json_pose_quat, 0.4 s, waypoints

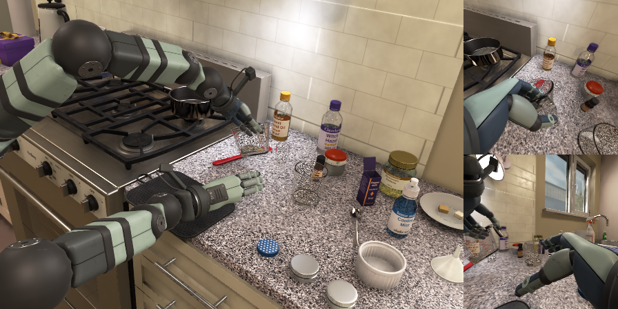R 568 340 92, 30 85 -44, 87 -5 48, 81, tips 13 -10 103, 18 89 104, 3 90 105, -11 90 102. L 605 513 148, 75 -8 -66, 18 -93 31, 33, tips 13 -14 105, 17 -60 106, 4 -58 105, -10 -59 102. Camera 572 -395 581, -3 87 -49, 100 7 7
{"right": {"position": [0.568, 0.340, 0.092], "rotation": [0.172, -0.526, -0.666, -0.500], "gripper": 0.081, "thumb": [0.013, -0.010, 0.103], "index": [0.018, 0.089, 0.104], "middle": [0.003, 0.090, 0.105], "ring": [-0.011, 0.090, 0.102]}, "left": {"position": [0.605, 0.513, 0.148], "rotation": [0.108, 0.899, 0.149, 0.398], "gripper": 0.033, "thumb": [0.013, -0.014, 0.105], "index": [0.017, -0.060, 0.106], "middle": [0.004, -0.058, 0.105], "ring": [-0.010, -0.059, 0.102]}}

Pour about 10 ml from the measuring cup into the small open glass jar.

{"right": {"position": [0.567, 0.340, 0.092]}, "left": {"position": [0.639, 0.519, 0.154], "rotation": [0.150, 0.884, 0.155, 0.415], "gripper": 0.017, "thumb": [0.013, -0.049, 0.093], "index": [0.017, -0.039, 0.099], "middle": [0.004, -0.048, 0.101], "ring": [-0.010, -0.054, 0.101]}}
